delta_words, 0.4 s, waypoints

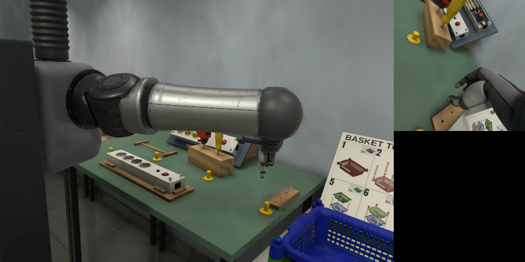R 225 345 836, 0 100 -2, 25 2 97, 12, tips 12 22 105, 13 57 106, 5 37 62, -9 34 55. Base. Camera 433, 1 26 97, 100 -5 0

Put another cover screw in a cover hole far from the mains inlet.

R right 76 down 17 away 5 tipaway 1 cw 24t500501500i500500500r500500500 B500500500
